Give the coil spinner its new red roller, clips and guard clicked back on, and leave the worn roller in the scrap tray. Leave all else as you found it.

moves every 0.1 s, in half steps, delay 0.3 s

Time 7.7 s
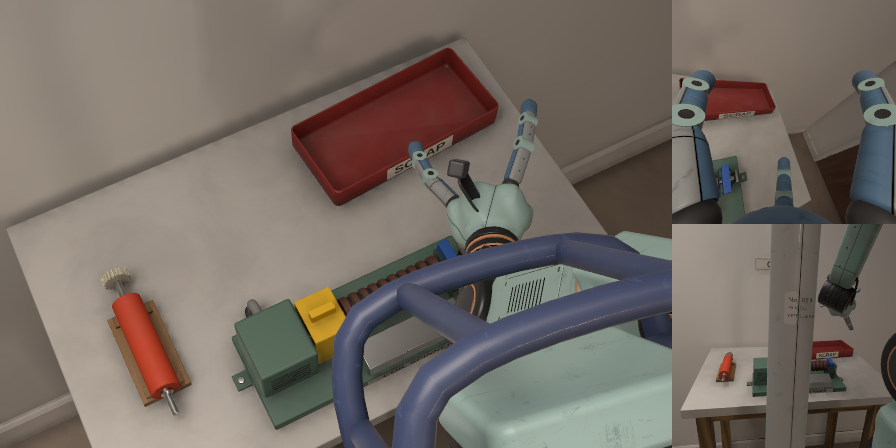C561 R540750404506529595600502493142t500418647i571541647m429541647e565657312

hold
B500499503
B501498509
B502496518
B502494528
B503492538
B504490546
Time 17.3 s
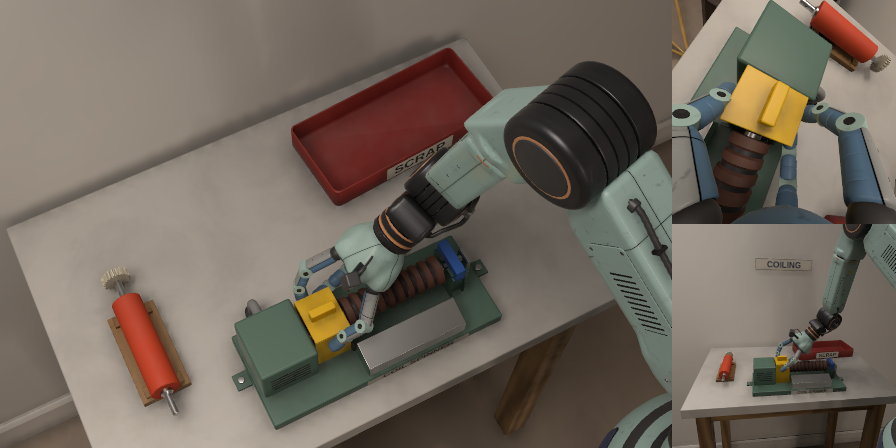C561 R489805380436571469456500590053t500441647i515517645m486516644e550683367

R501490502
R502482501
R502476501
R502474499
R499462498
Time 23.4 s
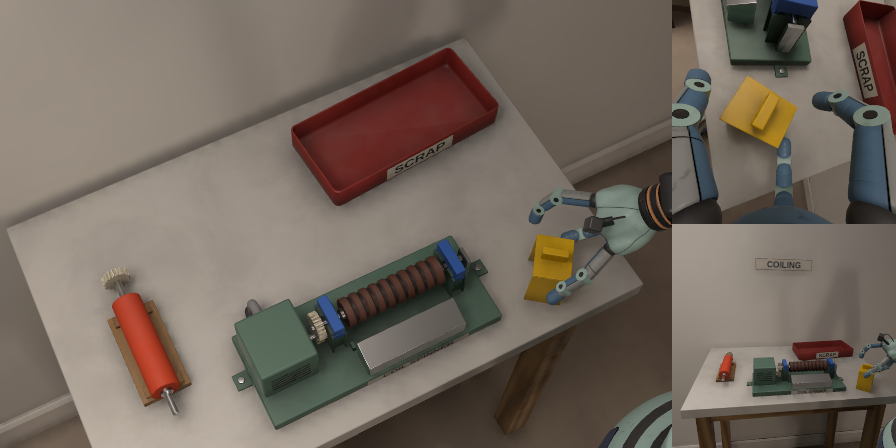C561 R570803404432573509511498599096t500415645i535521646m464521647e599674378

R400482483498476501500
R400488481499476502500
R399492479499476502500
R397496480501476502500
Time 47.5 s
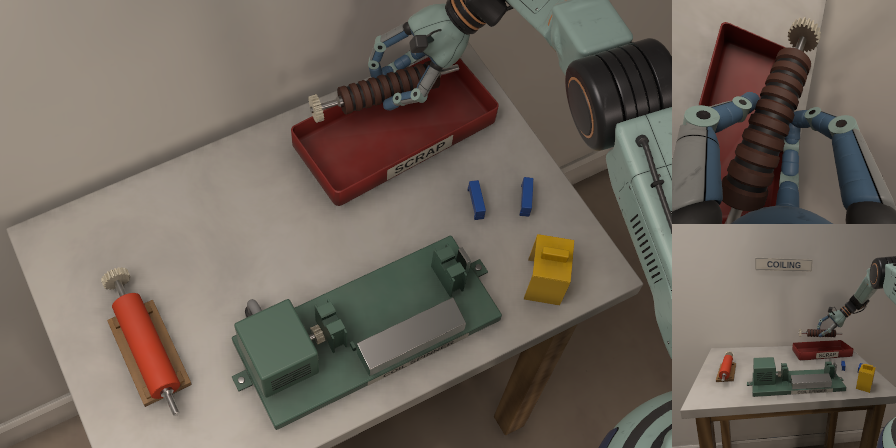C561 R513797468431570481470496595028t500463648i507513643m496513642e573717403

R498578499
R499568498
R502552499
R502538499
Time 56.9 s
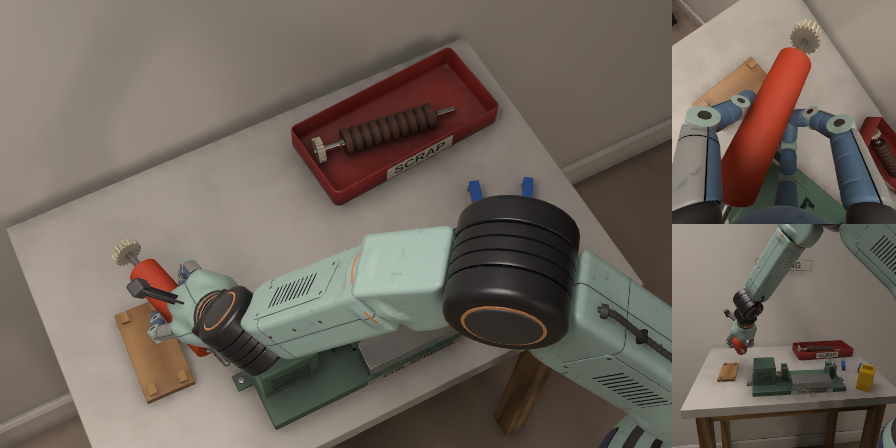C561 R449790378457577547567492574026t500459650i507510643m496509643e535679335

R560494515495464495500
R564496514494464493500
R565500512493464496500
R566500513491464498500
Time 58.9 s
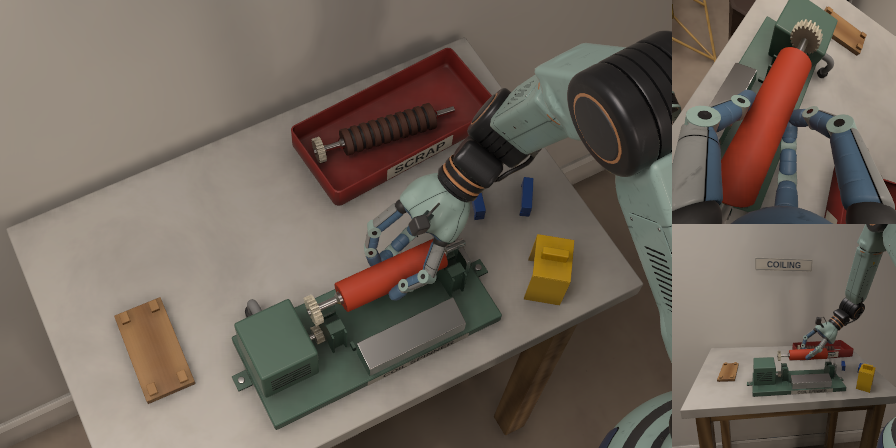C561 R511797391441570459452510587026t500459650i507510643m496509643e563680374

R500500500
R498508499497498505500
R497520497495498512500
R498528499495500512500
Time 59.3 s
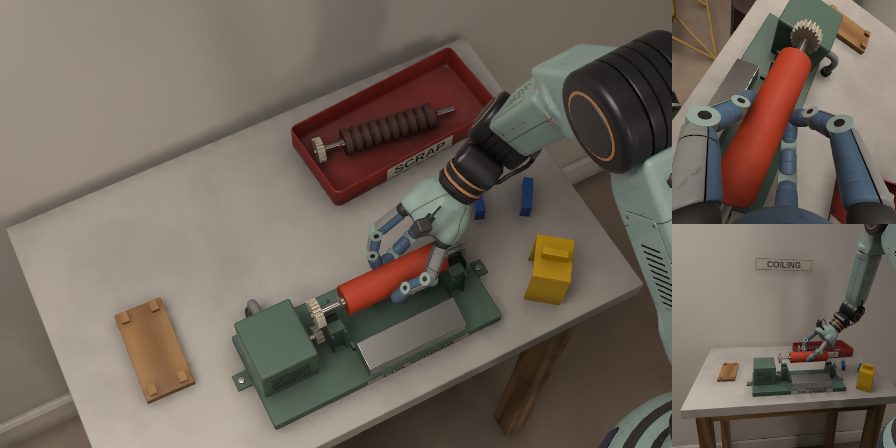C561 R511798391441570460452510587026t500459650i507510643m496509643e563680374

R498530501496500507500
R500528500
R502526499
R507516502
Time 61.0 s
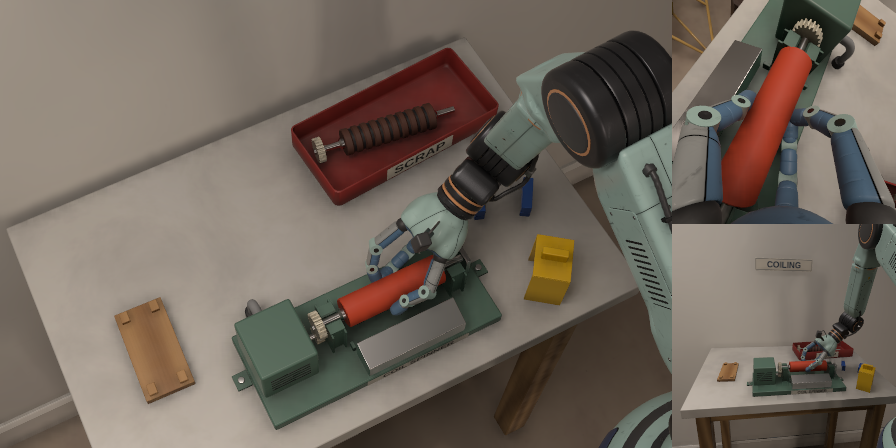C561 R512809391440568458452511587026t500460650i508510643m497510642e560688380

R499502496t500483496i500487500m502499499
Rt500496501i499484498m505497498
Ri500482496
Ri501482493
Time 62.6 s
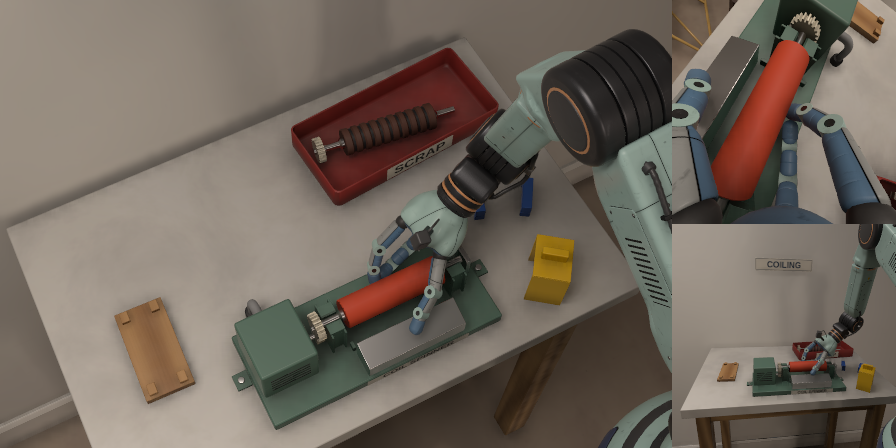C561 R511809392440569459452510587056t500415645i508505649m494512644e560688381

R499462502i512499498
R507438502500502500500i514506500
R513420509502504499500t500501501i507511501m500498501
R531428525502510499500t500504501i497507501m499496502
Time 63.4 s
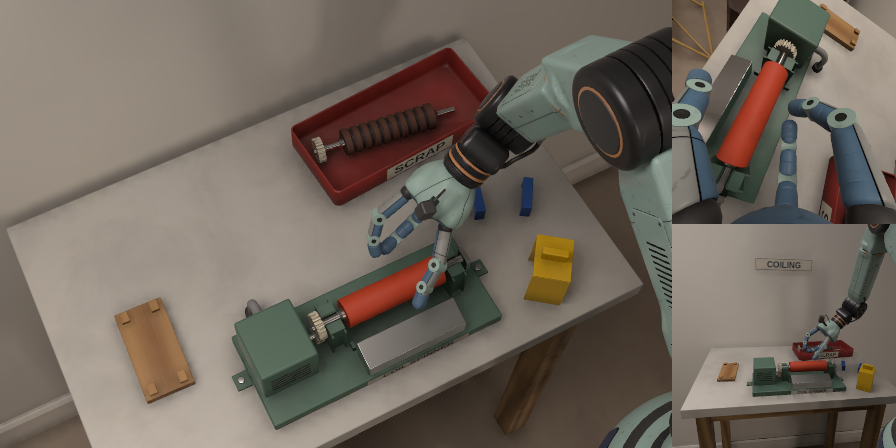C561 R515792397438569463457510590057t500417646i514506646m493509645e569676373

R578494560504526499500t500501500m500499500
R580496559506526498500
R580500559506526498500
R580504557504526501500
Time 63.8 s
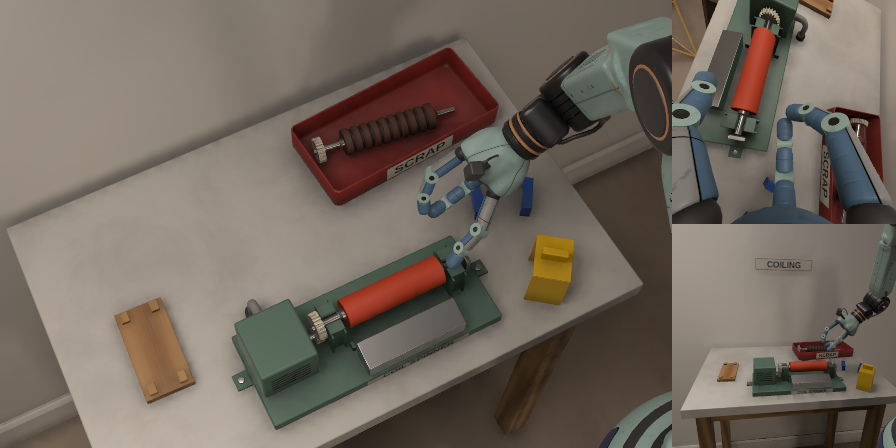C561 R532788411432570478477508597051t500420647i509505647m491506647e579674375

R578506560504524501500
R578508560506522498500
R578512558506522498500
R572528553506520498500
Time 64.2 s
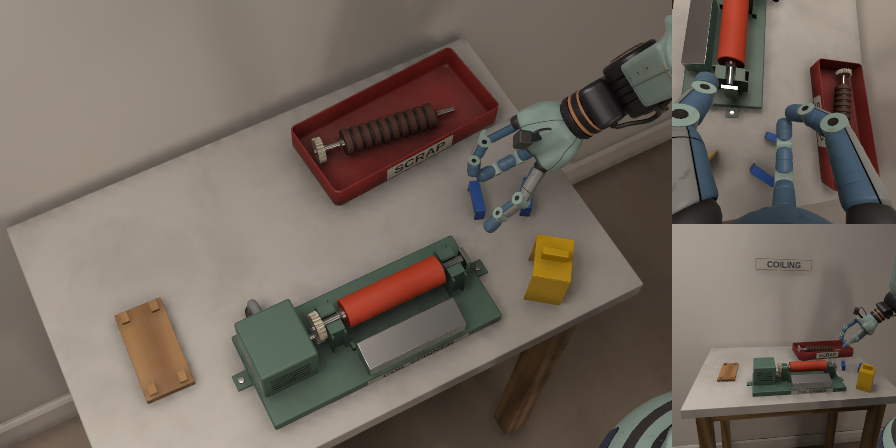C561 R549788424429570494496505600050t500421646i509505647m491505647e589675378

R562546547504518499500
R541566530502512499500
R518580514
R503572503
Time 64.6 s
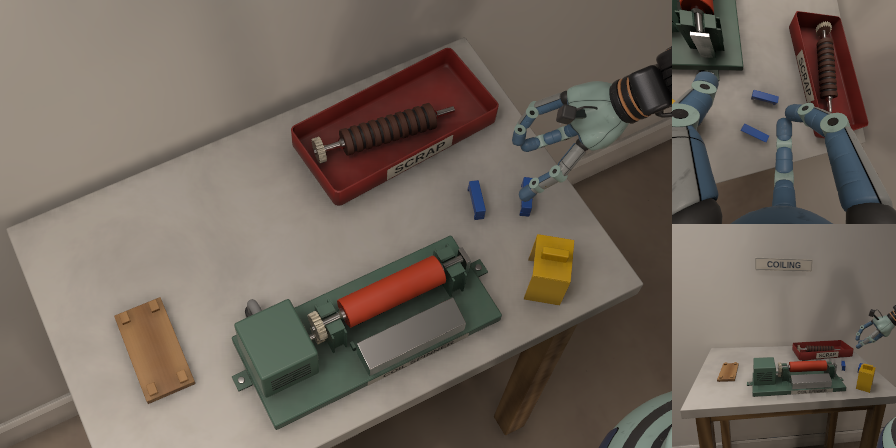C561 R565793437429570507511501599050t500421646i509505647m492505647e597680384

R499556498
R499532498
hold
hold
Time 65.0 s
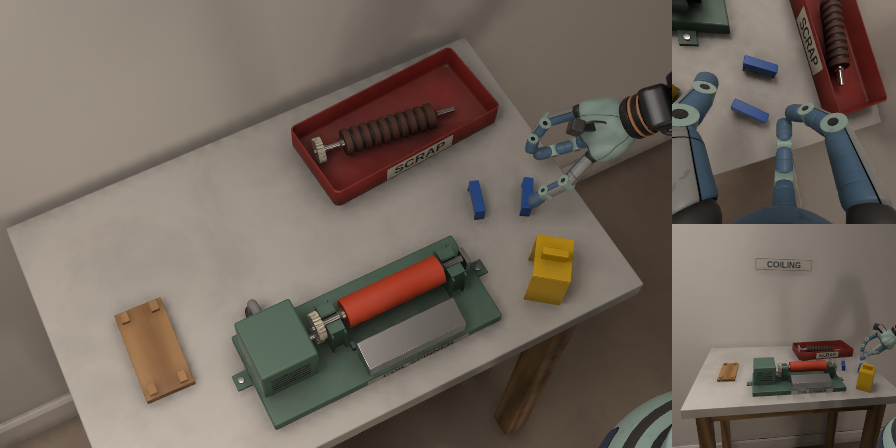C561 R569808440430570510514501599050t500421646i509505647m491505647e600690393

R499514502
R498530507
R499538504
R500538500
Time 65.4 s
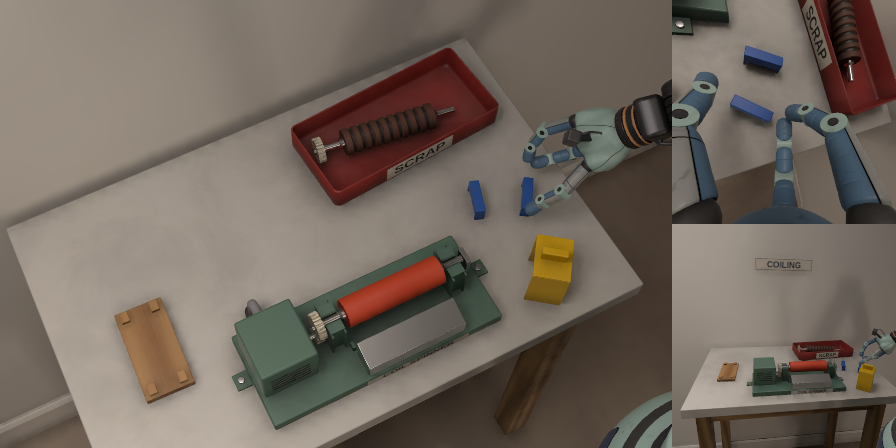C561 R569811440430570510514500599050t500421646i509505647m491505647e600691394

R499534496
R498524494
R498512494
hold
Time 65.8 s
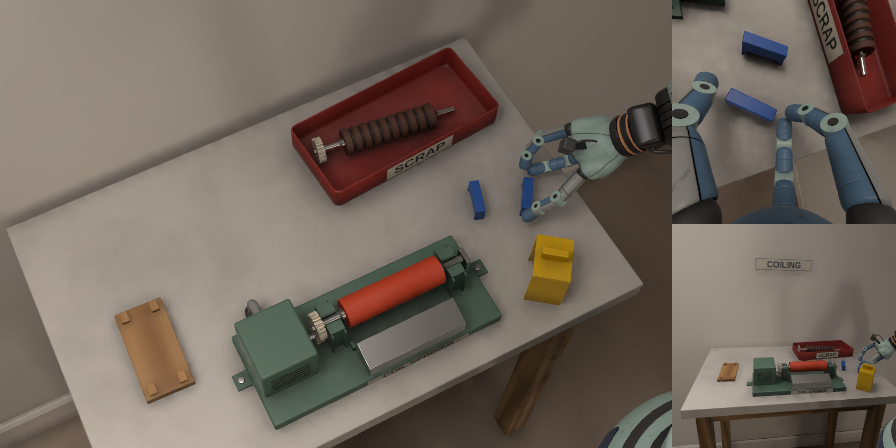C561 R568819441430570510514501599050t500421646i509505647m492505647e600698398

hold
hold
Rt500518501i485492488m514491488
Rt500538503
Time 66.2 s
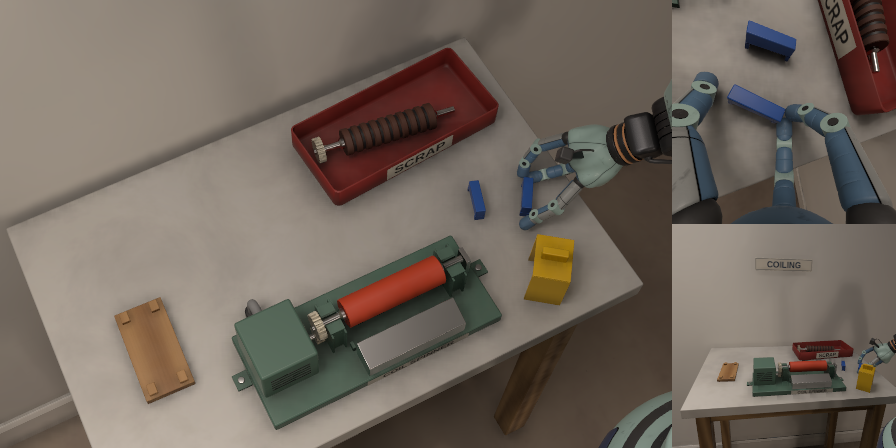C561 R568821440430571510515500599050t500421646i509505647m492505647e600699399

Rt500537500i487493488m513493488
Rt500542494i488495489m513495489
Rt500550490
Rt500550487i482484482m516486484
Rt500549485i480480480m518479481
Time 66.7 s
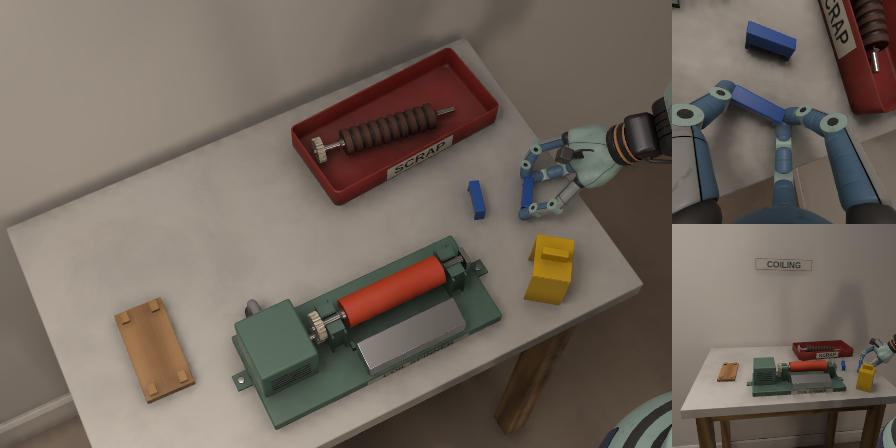C561 R568821440430571510515500599033t500441648i506506643m495506643e600699399

Rt500549484i481477481
Rt500549483
Ri482476481m517476481
Rm517476482
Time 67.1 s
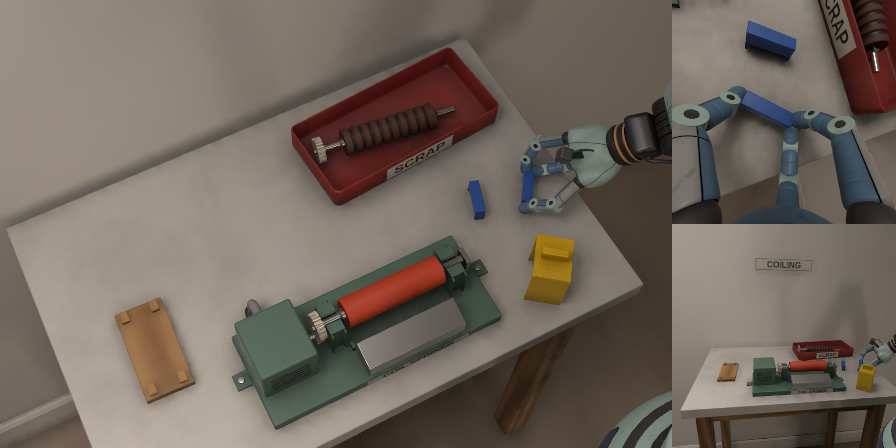C561 R568821440430571510515500599036t500450649i505513643m495513643e600699399

hold
R500496500
R500480500
R500456500
R500430500
R500412500
R497400497
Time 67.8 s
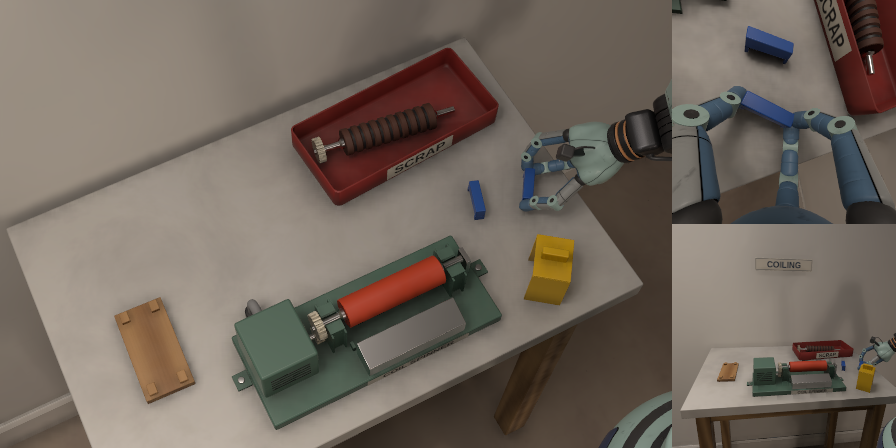C561 R568817440430571510515500599036t500450649i505513643m495513643e600695396

R489402489501496498500
R466424468500486494500
R442450445499476490500
R429472434499470488500
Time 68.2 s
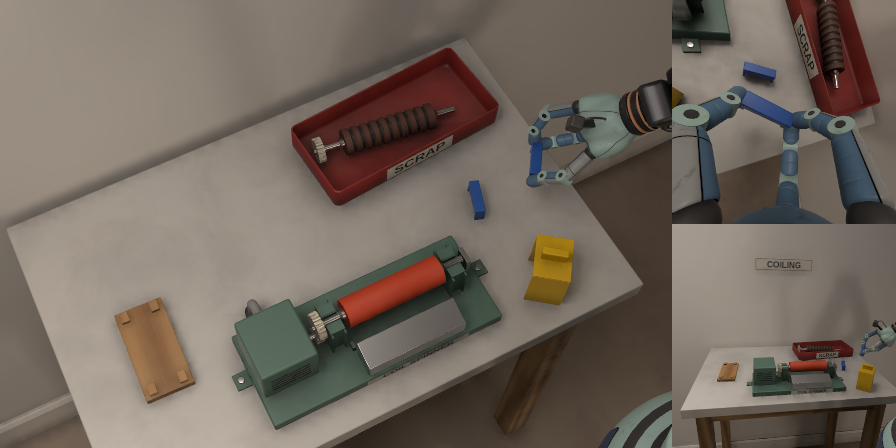C561 R567796439430571510514499599036t500450649i505513643m495513643e598681385

R425486429501466487500
R425496429501464489500
R428500430501464489500
R430506434499464490500
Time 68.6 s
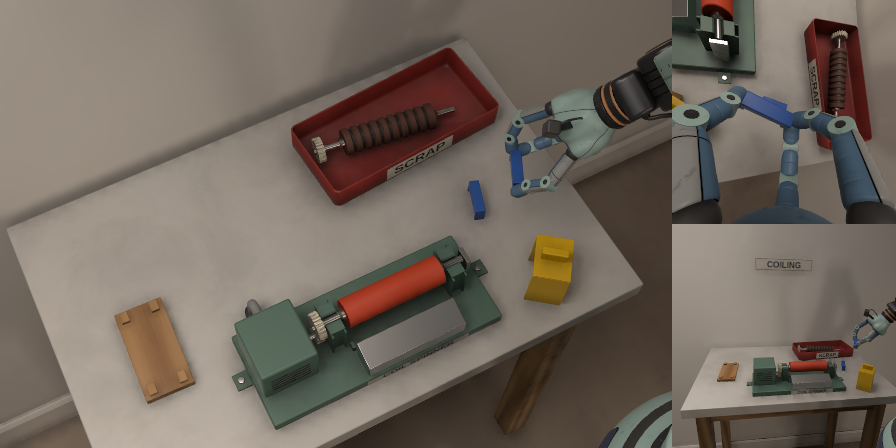C561 R556789427435576499496499600036t500450649i505513643m495513643e591673377

R433512437499466490500
R439526442500468492500
R449538449500472494500
R469546469501482496500
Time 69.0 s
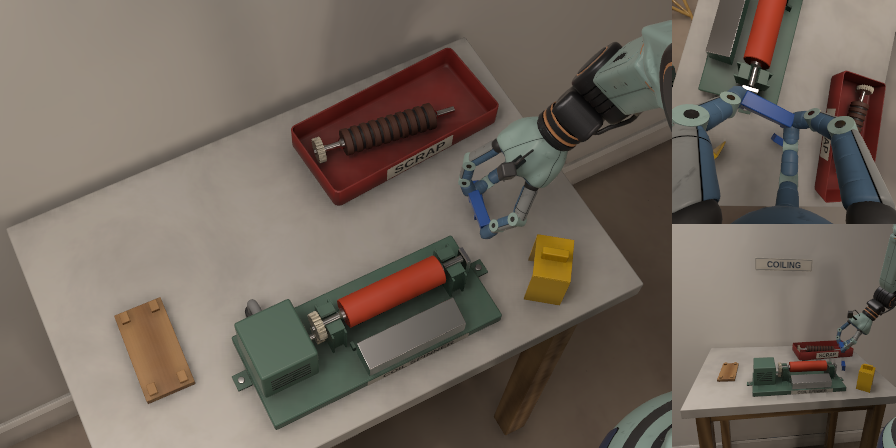C561 R539791409446582482467499594036t500450649i505513643m495513643e578670369

R489544489
R498526499
R500508500
hold
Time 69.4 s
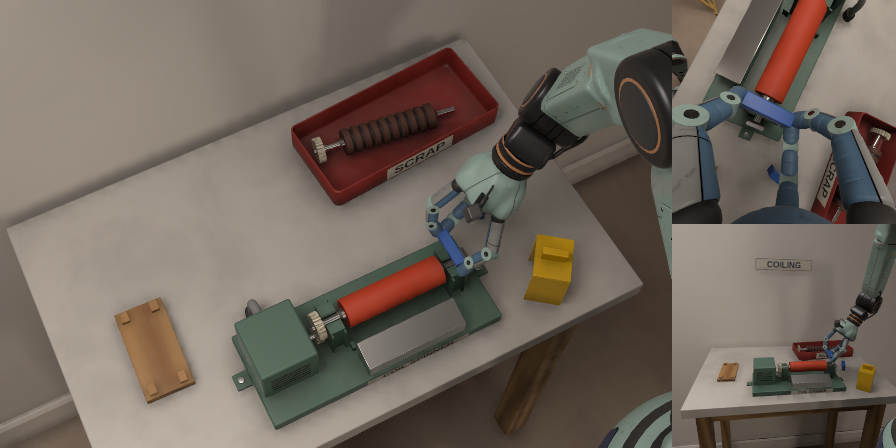C561 R532800402452584475454500589036t500450649i505513643m495513643e571674371

hold
R502506501499498502500
R502512501
R502512501
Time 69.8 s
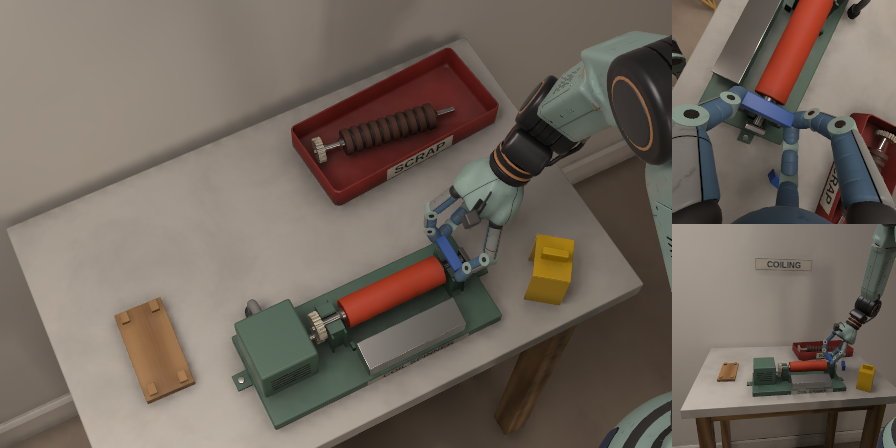C561 R532801402452584475454500589036t500450649i505513643m495513643e571675372

R500508500
R498504499
R495502497
R495502497
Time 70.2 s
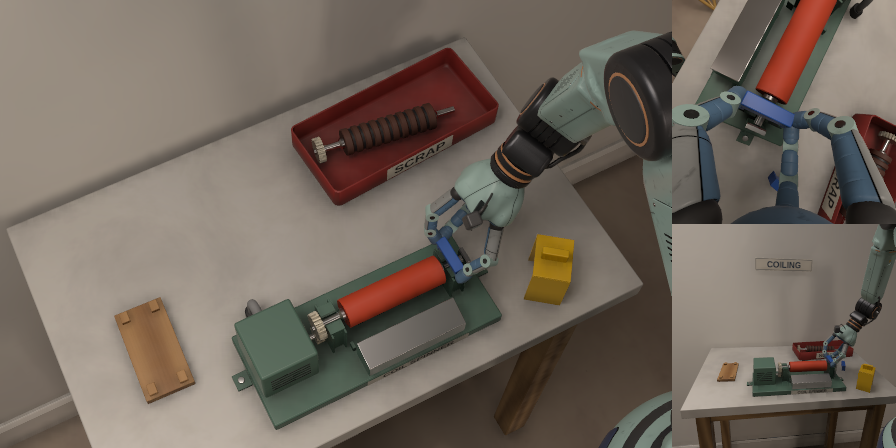C561 R532803402451583474454500589036t500450649i505513643m495513643e571676374

R498502499498500501500
R500506500494500510500
R502508501491500521500
R507512504488500526500
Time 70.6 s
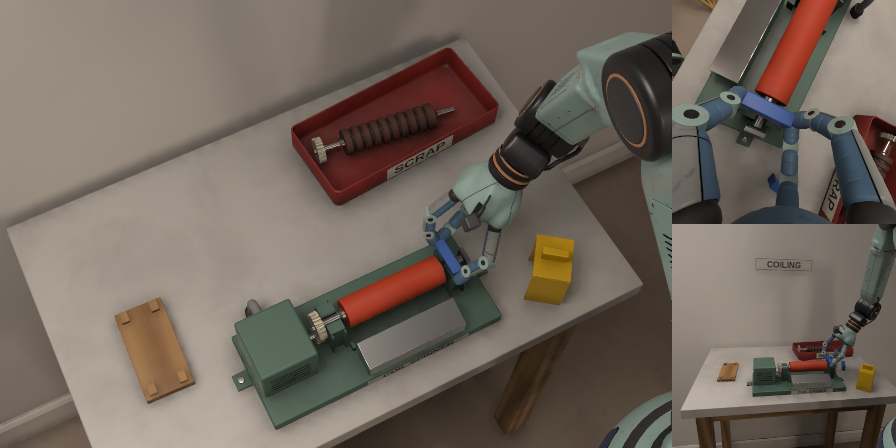C561 R532803401451583474454501589036t500450649i505513643m495513643e571677374

R507512504488500524500
R505506503494500516500
R502504501
hold
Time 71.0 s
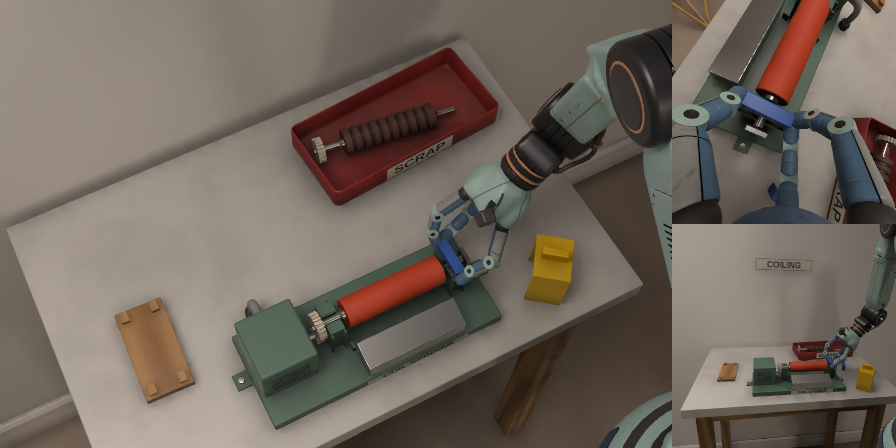C561 R533805402439572467453500588036t500450649i505513643m495513643e574683382

hold
R500510500
R500516500
R500520500499500498500
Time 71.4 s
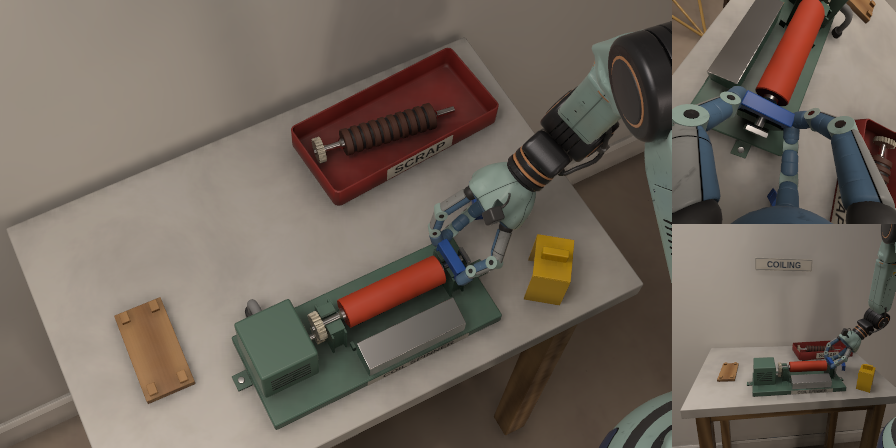C561 R533805402437570467453500588036t500450648i506513643m495513643e575684384

R500524500
R500522500502500499500
hold
hold
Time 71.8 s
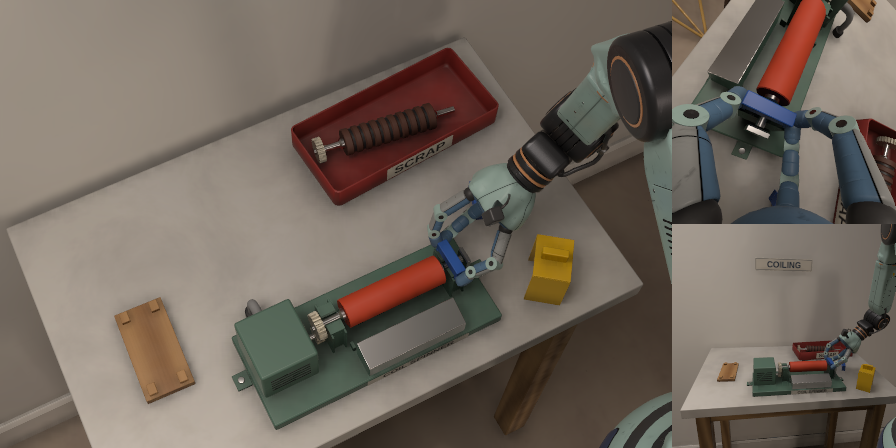C561 R533806402437569466454501589036t500450648i507513643m497513642e575685385

R498510501
R498502501
R498496501
R498494501
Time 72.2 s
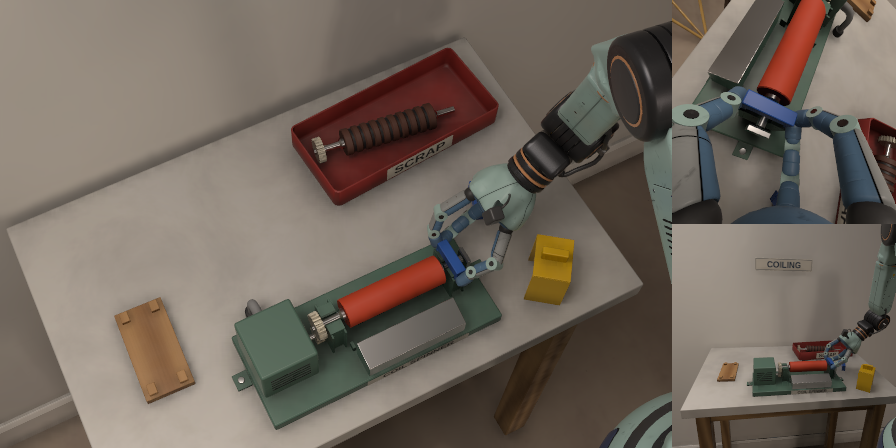C561 R533806402436569466454502589036t500451648i508513643m497514642e575685385

R501494502
R501494502
hold
hold
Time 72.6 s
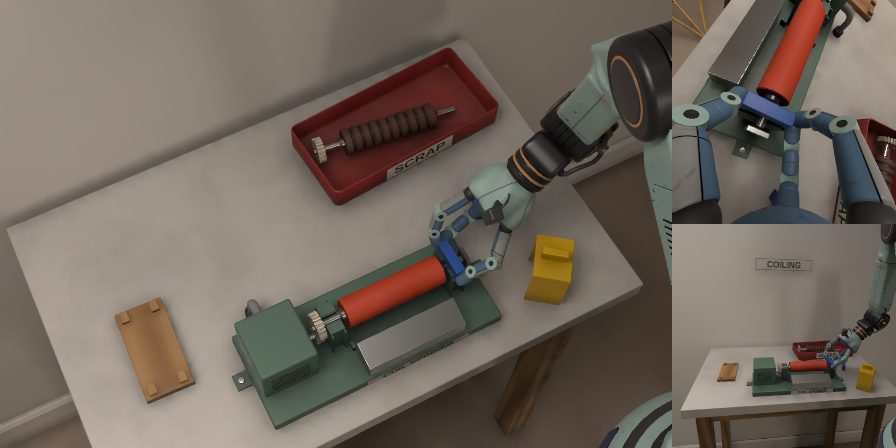C561 R533805402437570467454500589036t500451648i506513643m496513643e575684384

Rt500503500i500499500m498502500
Rt500479499m496502499
Rt500474498i500499500m496503499
Rt500473495i500498499m500500499
Rt500485498i499497499m502499500
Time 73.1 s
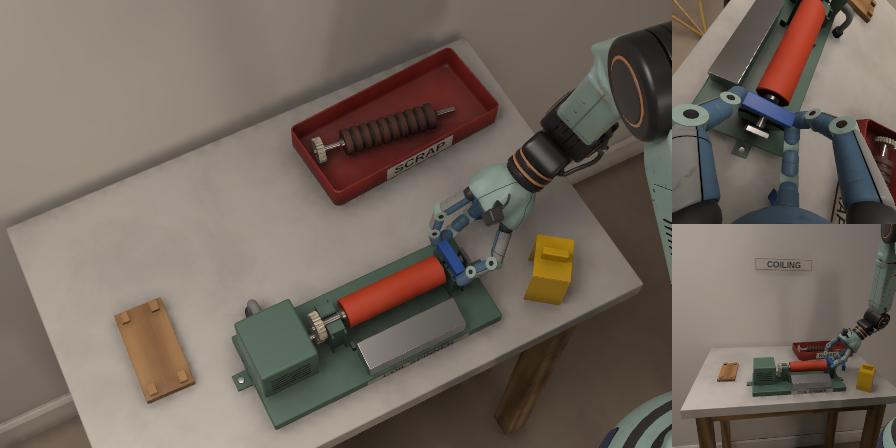C561 R533805402437570467454500589041t500446649i506514643m493515643e575684383

Rt500492499i498496498
Rt500496501
Rt500496500i497495498m502499500
hold
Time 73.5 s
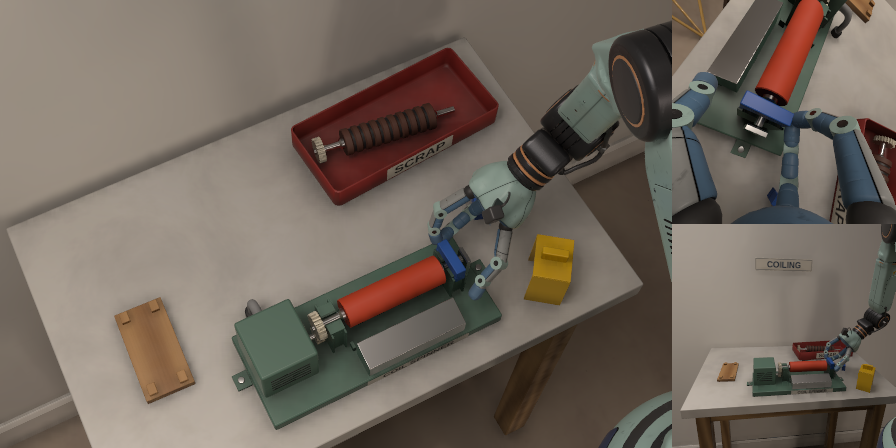C561 R533804402437570467454500589059t500419645i507514643m492515642e575684383

Ri496495498
Ri495495497
hold
R500500500
R495502512i495495496
R489500522i495496496
R492482517t500502501i499498501m501497501
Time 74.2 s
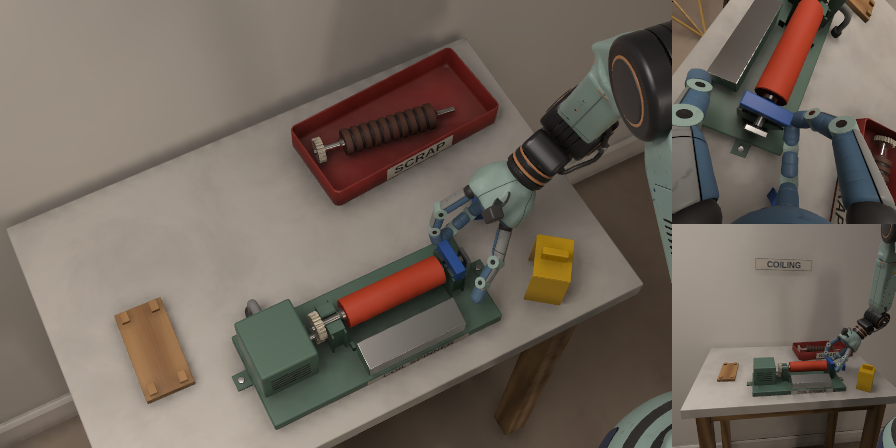C561 R533804402437570467454500589061t500415646i506513643m493514643e575684383

R499458511t500503501i502498504m500494502
R510440520500506500500t500503501i503497505m500492502
R522438542500514500500t500503500i503497503
R536458565500522500500i502498502m500496501
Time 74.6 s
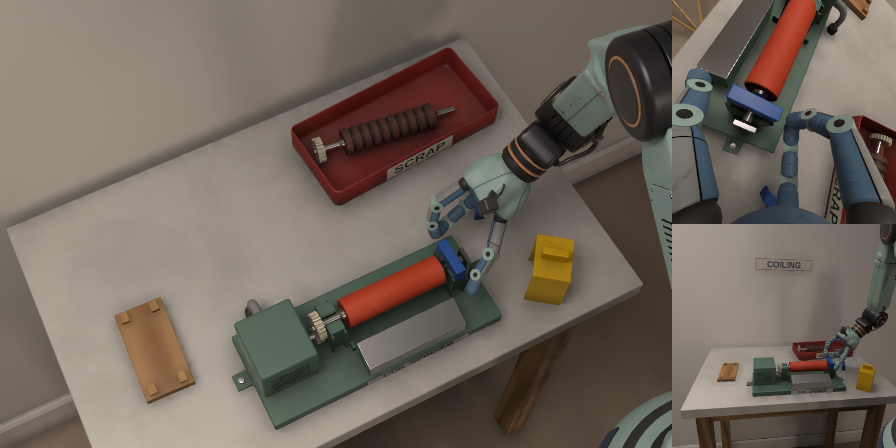C561 R531802406437570467454500589057t500416646i505509642m492514644e575682382

R545484581500526500500t500501500
R547498589500528500500
R546504587499528498500i500499500m500499500
R542520580501526498500
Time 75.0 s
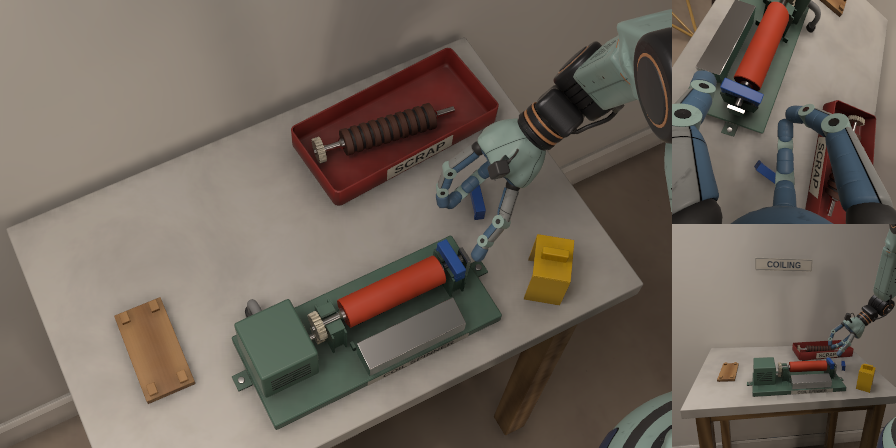C561 R537791416433570475465500594052t500419646i508506646m491506646e581679381

R537540569502522499500
R522564544502514499500
R509578516
R501570502500502500500
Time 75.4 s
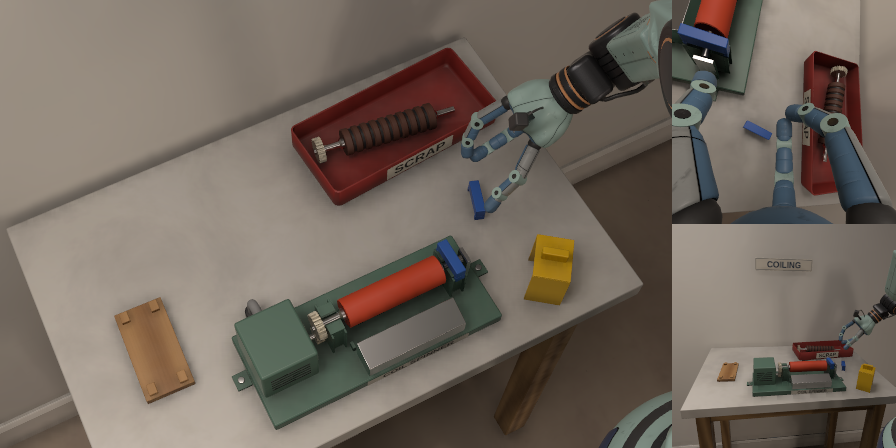C561 R545793433431571486481501598051t500419647i509505647m491505647e586683386

R499552498500502500500
R500526500
R500508500
hold
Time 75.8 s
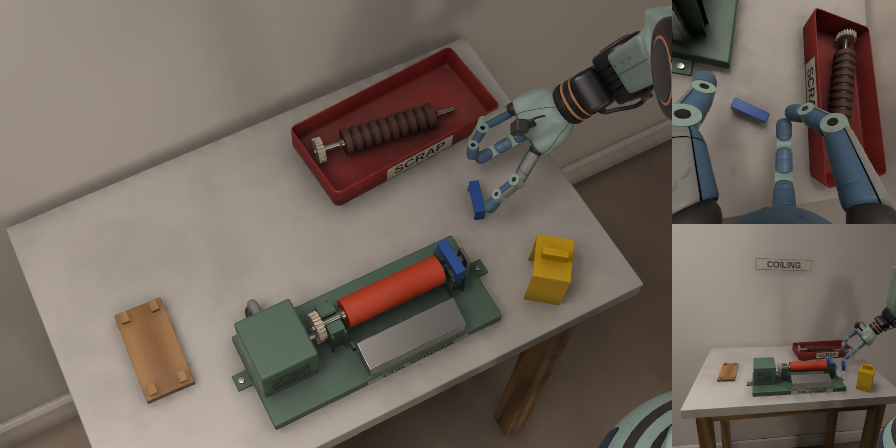C561 R548807439430571491487501599051t500419647i509505647m491505647e587693394

hold
R499514502
R497530503500498500500
R497540503
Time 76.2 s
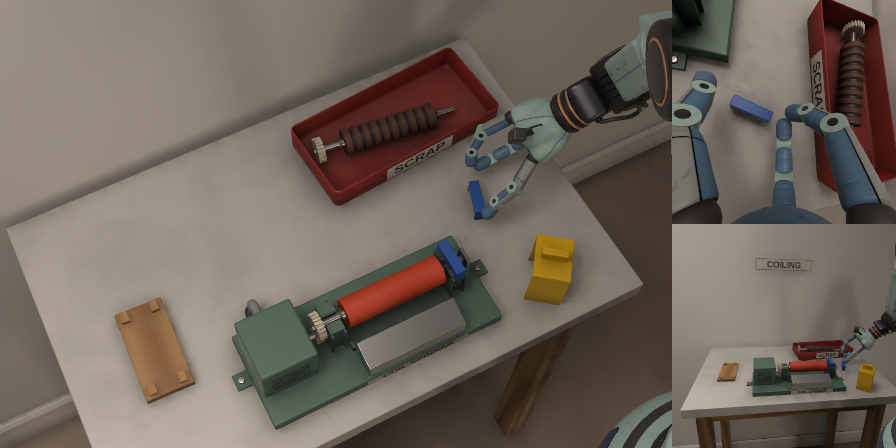C561 R548811439430571491488500599051t500419647i509505647m491505647e587695396

R498538501
R499532496
R500524494
R501512496
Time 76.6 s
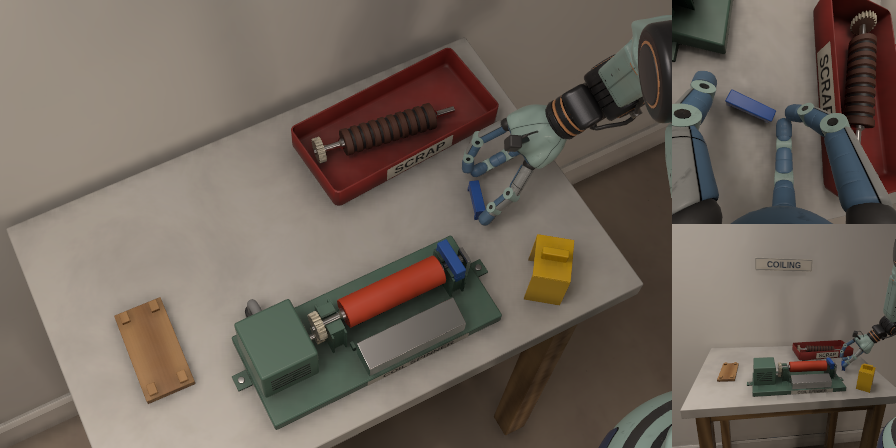C561 R547818440430571491487500599051t500419647i509505647m491505647e587701399

R501504498
hold
Rm500499500
Rt500507501i492496495
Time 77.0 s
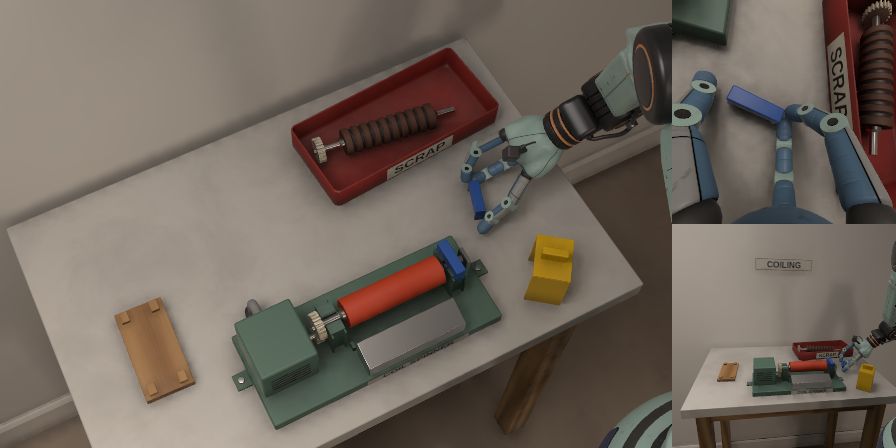C561 R547821439430571491487500599051t500419647i509505647m491505646e587703400

Rt500529503i486492488m506496497
Rt500536503i487492488m515491487
Rt500535498i489494489
Rt500543493i485490484m516492486
Rt500551489
